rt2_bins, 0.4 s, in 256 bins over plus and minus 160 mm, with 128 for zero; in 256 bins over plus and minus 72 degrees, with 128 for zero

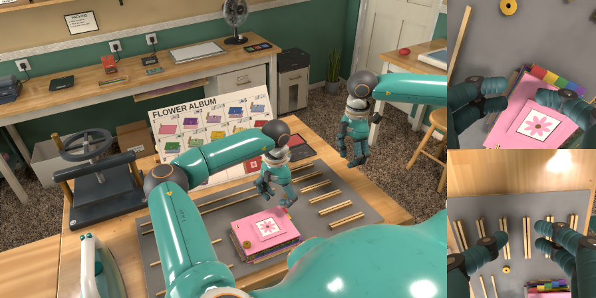R 430 -292 1029, 1 1 -100, -100 1 -1, 30, tips 0 -24 145, 12 23 146, -12 23 147. L 429 -51 959, 0 0 -100, -91 -41 0, 27, tips 0 23 130, 12 -22 131, -12 -21 131. Base. Camera -157 262 1638, 78 -23 -59, -35 -93 -10

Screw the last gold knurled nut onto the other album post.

0 128 128 128 128 128 128 195 128 128 128 128 128 128 128 128 128 162 79 119 128 128 135 200 128 128 128 128 128 128 128 128 128 128 128 128
